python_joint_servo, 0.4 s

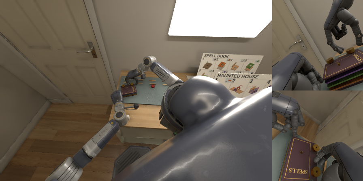R joints 78 57 -75 86 79 -72 -42, 484 -358 81, 0 0 -100, 77 64 0, 40, tips 15 19 125, 24 74 125, 6 75 125, -10 40 66, -22 39 59. L joints -16 34 -69 72 -45 -53 93, 477 -232 54, 54 -37 -76, -73 24 -64, 0, tips 21 -44 80, 18 -46 124, 6 -43 74, -10 -40 66, -22 -39 60. Torso joints 572. Base. Head -41 52. Camera 90 -52 627, 46 -41 -79, -66 -75 0
right.servo_j([1.364, 0.990, -1.301, 1.502, 1.379, -1.259, -0.729])
right.gripper.move(0.040)
right.move_thumb(0.015, 0.019, 0.125)
right.move_index(0.024, 0.074, 0.125)
right.move_middle(0.006, 0.075, 0.125)
right.move_ring(-0.010, 0.040, 0.066)
right.move_little(-0.022, 0.039, 0.059)
left.servo_j([-0.280, 0.592, -1.207, 1.261, -0.793, -0.918, 1.626])
left.gripper.move(0.000)
left.move_thumb(0.021, -0.044, 0.080)
left.move_index(0.018, -0.046, 0.124)
left.move_middle(0.006, -0.043, 0.074)
left.move_ring(-0.010, -0.040, 0.066)
left.move_little(-0.022, -0.039, 0.060)
torso.move(0.572)
base.move(0.000, 0.000, 0.000)
head.move(-0.720, 0.902)

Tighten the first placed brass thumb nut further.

right.servo_j([1.236, 1.057, -1.242, 1.291, 1.549, -1.390, -1.084])
right.gripper.move(0.039)
right.move_thumb(0.015, 0.020, 0.125)
right.move_middle(0.006, 0.074, 0.125)
left.servo_j([-0.281, 0.593, -1.206, 1.260, -0.792, -0.918, 1.627])
left.move_index(0.017, -0.048, 0.125)
left.move_little(-0.022, -0.039, 0.061)
head.move(-0.719, 0.902)
